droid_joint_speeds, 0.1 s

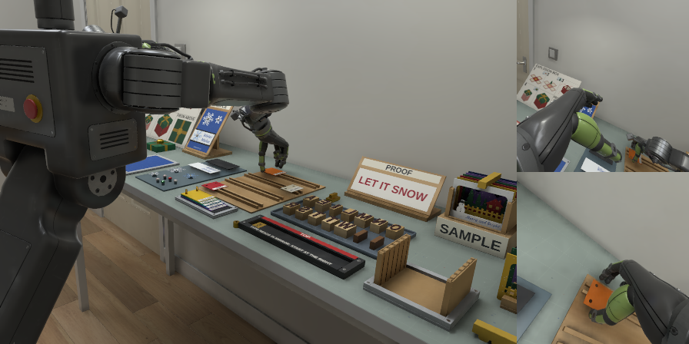R joints 85 11 -108 53 -122 56 -104, 685 -106 852, 2 0 -100, 96 -28 2, 61, tips 15 9 125, 24 84 126, 6 85 125, -10 40 66, -21 39 59. L joints 42 29 -8 135 34 -88 79, 495 152 1175, 51 -69 -51, -86 -43 -26, 96, tips 15 12 123, 21 -106 124, 4 -106 125, -13 -107 122, -28 -104 102. Torso joints 412. Base. Camera -461 -714 1229, 83 48 -30, 51 -86 4

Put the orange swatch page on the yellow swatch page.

[-0.04, -0.01, -0.02, -0.02, -0.03, -0.03, 0.03, 0.36, 0.000, 0.000, 0.000, 0.000, 0.000, 0.000, 0.000, 0.000, 0.000, 0.000, 0.000, 0.000, 0.000, 0.000, 0.000, 0.00, 0.00, 0.00, 0.00, 0.00, 0.00, 0.00, 0.00, 0.000, 0.000, 0.000, 0.000, 0.000, 0.000, 0.000, 0.000, 0.000, 0.000, 0.000, 0.000, 0.000, 0.000, 0.000, 0.000, 0.000, 0.000, 0.00]
